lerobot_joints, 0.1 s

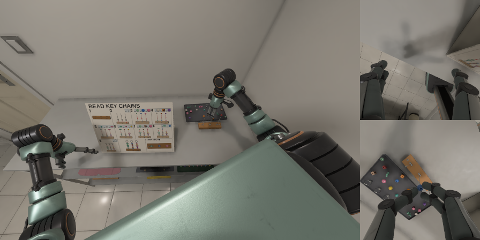R joints 10 43 112 48 -115 -104, 430 -396 937, 0 0 -100, -51 86 0, 5, tips 0 -12 145, 12 12 147, -12 8 146. L joints 23 17 90 17 -113 90, 522 340 876, 0 0 -100, 0 -100 0, 126, tips 0 75 145, 12 -74 147, -12 -74 147. Torso joints 734. Base. Camera 119 -33 1486, 52 -26 -81, -44 -90 0
{"right_j1.pos": 9.6, "right_j2.pos": 43.0, "right_j3.pos": 111.8, "right_j4.pos": 47.8, "right_j5.pos": -115.1, "right_j6.pos": -104.3, "right_grip.pos": 4, "right_thumb_x.pos": 0.0, "right_thumb_y.pos": -12.0, "right_thumb_z.pos": 145.5, "right_index_x.pos": 11.5, "right_index_y.pos": 12.3, "right_index_z.pos": 147.4, "right_middle_x.pos": -11.5, "right_middle_y.pos": 7.7, "right_middle_z.pos": 145.7, "left_j1.pos": 23.3, "left_j2.pos": 16.9, "left_j3.pos": 89.9, "left_j4.pos": 16.9, "left_j5.pos": -113.1, "left_j6.pos": 89.9, "left_grip.pos": 100, "left_thumb_x.pos": 0.0, "left_thumb_y.pos": 75.1, "left_thumb_z.pos": 145.4, "left_index_x.pos": 11.5, "left_index_y.pos": -74.1, "left_index_z.pos": 146.5, "left_middle_x.pos": -11.5, "left_middle_y.pos": -74.1, "left_middle_z.pos": 146.5, "t1.pos": 734.2, "forward.pos": 0.0, "left.pos": 0.0, "turn_left.pos": 0.0}

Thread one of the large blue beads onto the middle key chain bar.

{"right_j1.pos": 8.8, "right_j2.pos": 43.1, "right_j3.pos": 111.5, "right_j4.pos": 47.6, "right_j5.pos": -114.0, "right_j6.pos": -104.6, "right_grip.pos": 1, "right_thumb_x.pos": 0.0, "right_thumb_y.pos": -9.9, "right_thumb_z.pos": 144.8, "right_index_x.pos": 11.5, "right_index_y.pos": 9.2, "right_index_z.pos": 146.4, "right_middle_x.pos": -11.5, "right_middle_y.pos": 8.1, "right_middle_z.pos": 145.6, "left_j1.pos": 23.3, "left_j2.pos": 16.9, "left_j3.pos": 89.9, "left_j4.pos": 16.9, "left_j5.pos": -113.2, "left_j6.pos": 90.0, "left_grip.pos": 100, "left_thumb_x.pos": 0.0, "left_thumb_y.pos": 75.2, "left_thumb_z.pos": 145.4, "left_index_x.pos": 11.5, "left_index_y.pos": -74.1, "left_index_z.pos": 146.5, "left_middle_x.pos": -11.5, "left_middle_y.pos": -74.1, "left_middle_z.pos": 146.5, "t1.pos": 734.1, "forward.pos": -0.1, "left.pos": 0.0, "turn_left.pos": 0.0}
